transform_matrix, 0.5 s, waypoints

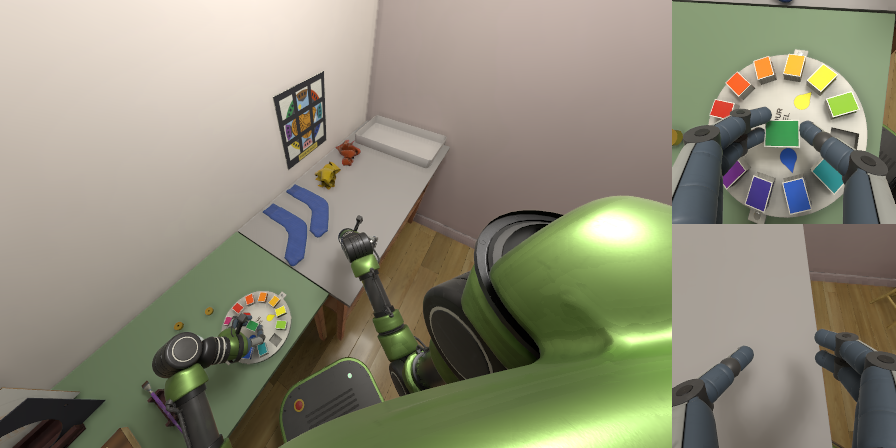R 502 -349 881, 25 -66 -71, -83 -53 19, 60, tips 0 -39 146, 12 38 147, -12 38 147. L 376 124 860, 51 -33 -79, -74 -64 -20, 28, tips 0 23 145, 12 -20 146, -12 -24 147. Base. Camera 99 -33 1610, 55 -27 -79, -43 -90 0
right matrix: 0.501 -0.828 0.254 0.502 -0.535 -0.527 -0.660 -0.349 0.680 0.194 -0.707 0.881; gripper: 0.060; thumb: 0.000 -0.039 0.146; index: 0.012 0.038 0.147; middle: -0.012 0.038 0.147
left matrix: 0.440 -0.740 0.508 0.376 -0.692 -0.640 -0.333 0.124 0.572 -0.205 -0.794 0.860; gripper: 0.028; thumb: 0.000 0.023 0.145; index: 0.012 -0.020 0.146; middle: -0.012 -0.024 0.147
base: 0.000 0.000 0.000

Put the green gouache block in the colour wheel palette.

right matrix: 0.500 -0.828 0.254 0.502 -0.535 -0.527 -0.660 -0.349 0.680 0.194 -0.707 0.881; gripper: 0.059; index: 0.012 0.037 0.146
left matrix: 0.275 -0.867 0.415 0.321 -0.762 -0.460 -0.455 0.079 0.586 -0.191 -0.788 0.842; gripper: 0.026; thumb: 0.000 0.021 0.145; index: 0.012 -0.021 0.146; middle: -0.012 -0.022 0.146
